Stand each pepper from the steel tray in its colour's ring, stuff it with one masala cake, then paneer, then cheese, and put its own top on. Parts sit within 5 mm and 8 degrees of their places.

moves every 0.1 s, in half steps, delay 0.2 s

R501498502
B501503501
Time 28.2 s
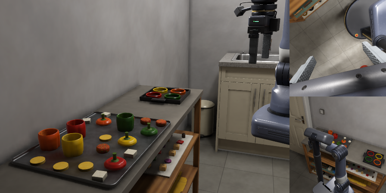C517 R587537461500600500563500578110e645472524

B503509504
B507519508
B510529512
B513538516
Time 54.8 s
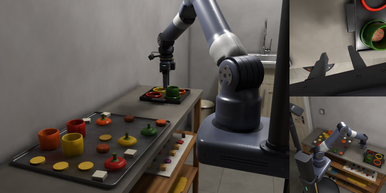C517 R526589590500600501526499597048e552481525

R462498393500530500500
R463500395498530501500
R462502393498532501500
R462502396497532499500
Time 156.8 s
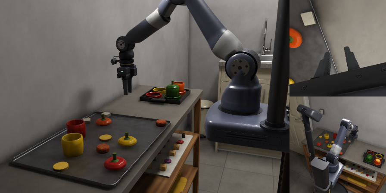C517 R477591566500600501538499592032e537481534

R436522422
R440526427
R444528434498500501500
R460528454
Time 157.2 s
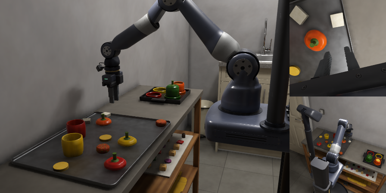C517 R462596549500600501538499592032e528487527

R477524472
R491512487
hold
R503498501
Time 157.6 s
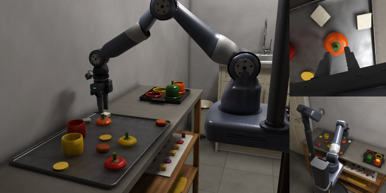C517 R452602538500600500538500592032e520494522

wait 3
R504498502
R505498504
hold
hold
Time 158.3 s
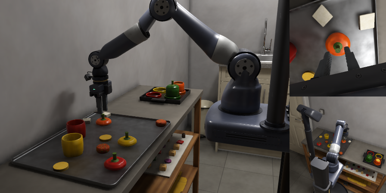C517 R452602538500600500538500592032e520494522

hold
R502510499
R502520499
R502524499
R502520499
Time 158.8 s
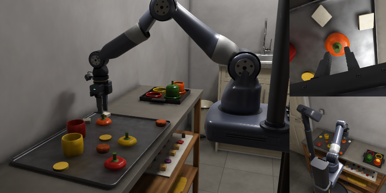C517 R452603538500600500538500592032e520495522

R502512499
hold
hold
R503498501500500500478
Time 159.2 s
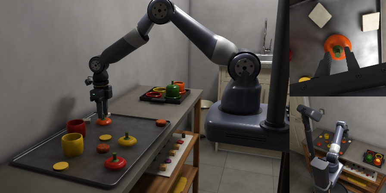C517 R452608538500600500538500592032e518497522

hold
hold
hold
hold
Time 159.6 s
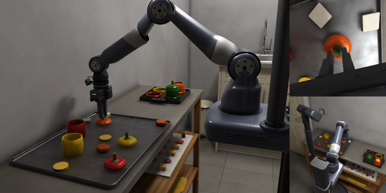C517 R452608538500600500538500592015e518497522

hold
R503498501500500500497
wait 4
R503478501
R505458504
R518438519500502500500
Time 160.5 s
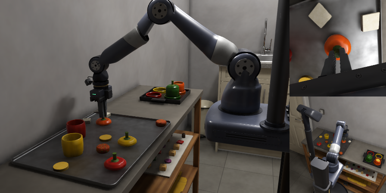C517 R452608538500600500538500592012e518497522

R534430537500506500500
R551436555500510500500
R563448569500512500500
R568460577500512500500
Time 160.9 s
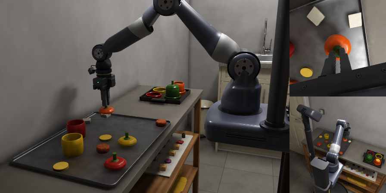C517 R457594543500600500541500591012e524490523

R569464579500514500500
R569470579500514500500
R571474578500514500500
R571476578500516500500
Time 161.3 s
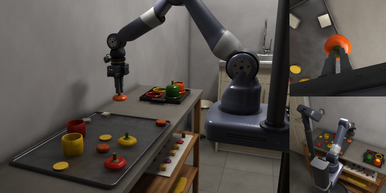C517 R471586560500600500550500587012e535481530

R570478580502518499500
R570482580501518497500
R570482580500516500500
R571484578500516500500
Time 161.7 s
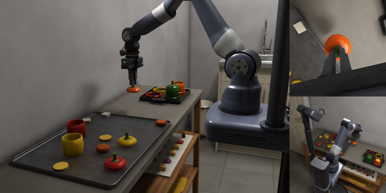C517 R487581577500600500560500580012e545476536

R571486578502518499500
R569486579502518499500
R572488582500518500500
R572490582500518500500
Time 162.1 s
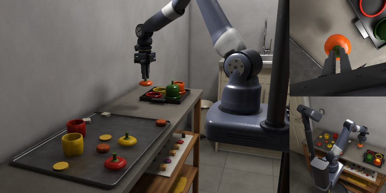C517 R502578595500600500570500571012e553474543

R573492581500516500500
R570492580502516499500
R572496579502516499500
R569498579500514500500
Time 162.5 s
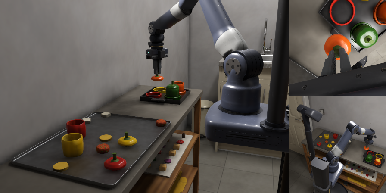C517 R518576613499600500579501561012e559475551

R572498582500514500500
R572502582502514499500
R569508579502514499500
R566516574500512500500
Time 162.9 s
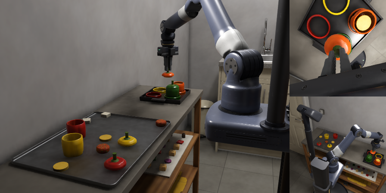C517 R534576631500600500585501552012e565479560

R562524567500510500500
R538530542
R518532519
R505520504
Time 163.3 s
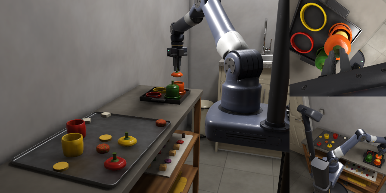C517 R547580646500600499589501545012e570487571

R502506499
hold
hold
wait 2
R497498495
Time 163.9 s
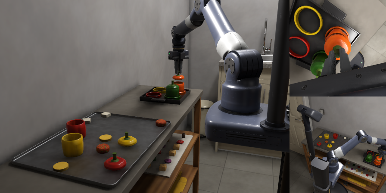C517 R548584648500600500589500545012e571490574

hold
hold
hold
R502508499
R502520499
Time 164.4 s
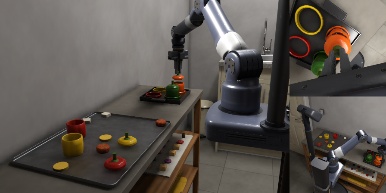C517 R548584647500600500589500545012e571490573

R503526501
R503526501
R502522499
R499516498500500500516
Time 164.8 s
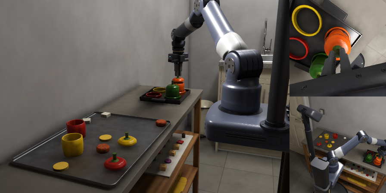C517 R548589648500600500589500545012e570492574

R499508498
R501502497
hold
hold
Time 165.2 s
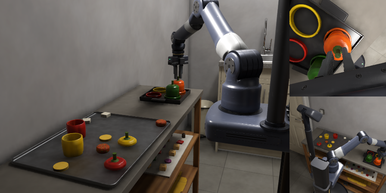C517 R548592648500600500589500545026e570493576

hold
R502480499
R499458496
R493438486
R482432469
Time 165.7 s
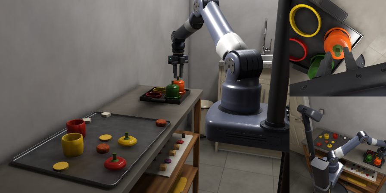C517 R548589647500600499589500545028e570493575

R466450441500496500500
R449476416500490500540
R443492408500488500540
R444496405500488500540
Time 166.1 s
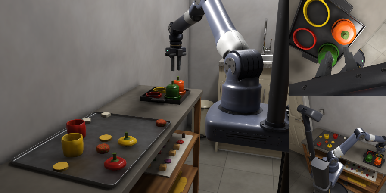C517 R542578638500600500588500547028e570484568

R444498405500488500540
R443500408500488500540
R442502406500486500533
R444504405498486501500
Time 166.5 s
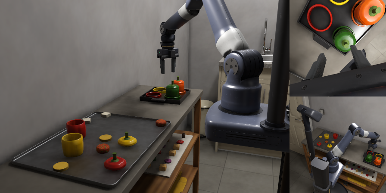C517 R529577618500600500584500555063e565476555

R444504405498486501500
R443504408500486500500
R443504408500484500500
R445506410498484501500
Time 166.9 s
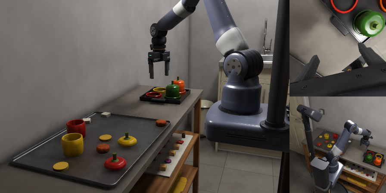C517 R516578597500600500577500564092e561471545

R443506408498484501500
R443506408498484501500
R445508407498484501500
R445508407500484500500
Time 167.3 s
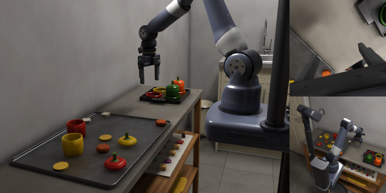C517 R504580577500600500569500572092e557469536

R445508410500484500500
R445508410498482501500
R445508410498482501500
R443508408498484501500
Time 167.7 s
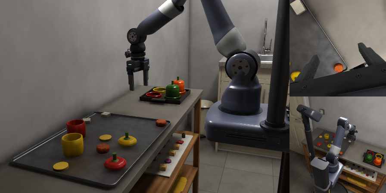C517 R491582557501600501559499581092e551469528

R443510408498484501500
R443510408500484500500
R445510410500484500500
R445512410498484501500
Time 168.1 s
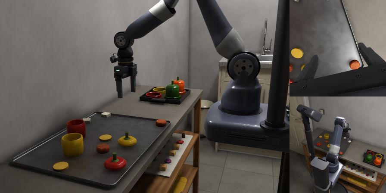C517 R478584537500600500549500587092e543472520

R445512410498484501500
R443510408498484501500
R445512407498484501500
R446514411499486503500
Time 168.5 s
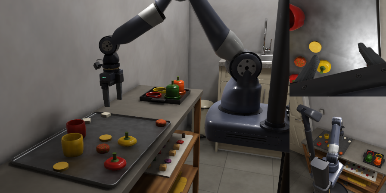C517 R465587517501600500537500593092e535477512

R445514410501486502500
R443514408500486500500
R446516411498488501500
R446518411498488501500
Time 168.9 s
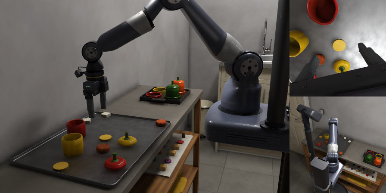C517 R453590496500600501527499596092e526485502

R448518415498490501500
R451522420498492501500
R466522441498494501500
R478520464
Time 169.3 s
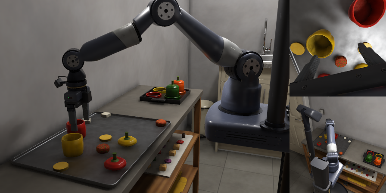C517 R440595477500600500519500598092e517498492

R490510485
hold
hold
hold
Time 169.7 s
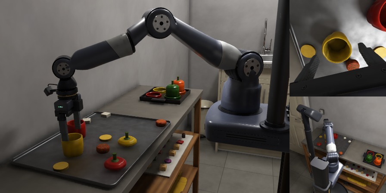C517 R436599470500600500517500599092e513507487

R503498501
hold
R504498502
R505498504
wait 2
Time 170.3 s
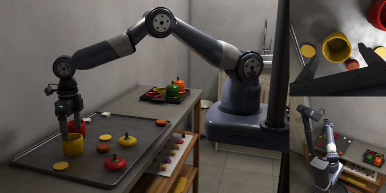C517 R436599470500600500517500599092e513507487

hold
R501510497
R499522496500502500500
R499534496
R502538499
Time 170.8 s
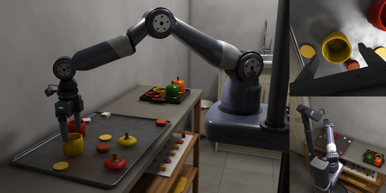C517 R436600470500600500517500598092e513507487

R503534501
R501524502
hold
hold
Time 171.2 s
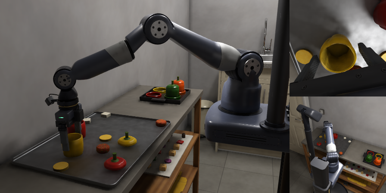C517 R436608469500600500518500598092e511512487

R503496501501500502475
hold
R503498501500500500500
hold
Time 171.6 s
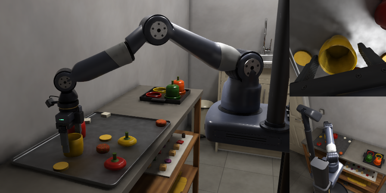C517 R436609469500600500518500598086e510512486

hold
hold
hold
hold
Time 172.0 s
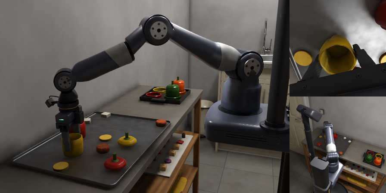C517 R436609469500600500518500598069e510512486

R503480501500500500497
R504458502
R509432513
R516420531500502500500
R529430558500504500500
R540450582500506500500
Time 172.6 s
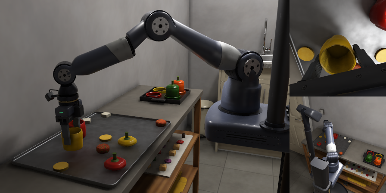C517 R436601470500600500518500598069e512507487

R544466595500506500500
R545474597500506500500
R547480599500508500500
R547484599500508500500
